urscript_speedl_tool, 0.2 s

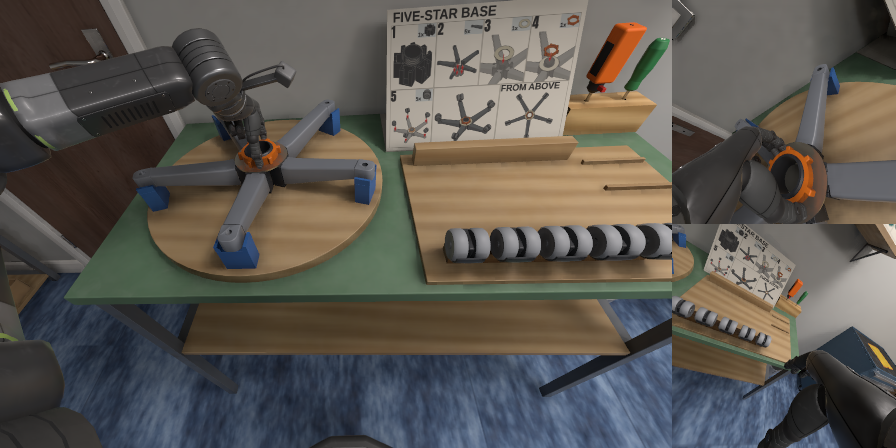R 426 177 12, 0 100 0, 37 0 93, 96, tips 15 -12 123, 21 106 124, 4 106 125, -13 107 122, -28 104 102. L -184 334 520, 0 100 0, 16 0 -99, 73, tips 15 -1 124, 23 -88 126, 6 -88 126, -10 -40 66, -21 -39 60. Base. Head 22 39. Camera 431, -5 74 67, 100 7 0

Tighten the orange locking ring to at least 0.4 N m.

speedl(in_tool([0.002, 0.000, -0.001, 0.00, 0.00, 0.00]), a=5) # right
rq_move(0) # right
set_thumb([0.000, 0.000, 0.000]) # right
set_index([0.000, 0.000, 0.000]) # right
set_middle([0.000, 0.000, 0.000]) # right
set_ring([0.000, 0.000, 0.000]) # right
set_little([0.000, 0.000, 0.000]) # right
speedl(in_tool([-0.002, 0.001, 0.000, -0.01, 0.00, 0.73]), a=5) # left
rq_move(104) # left
set_thumb([0.002, -0.087, -0.001]) # left
set_index([0.000, 0.022, 0.000]) # left
set_middle([-0.001, 0.046, -0.005]) # left
set_ring([0.000, -0.005, -0.010]) # left
set_little([0.000, 0.000, 0.000]) # left
set_base([0.000, 0.000, 0.00])
set_head([0.00, 0.00])
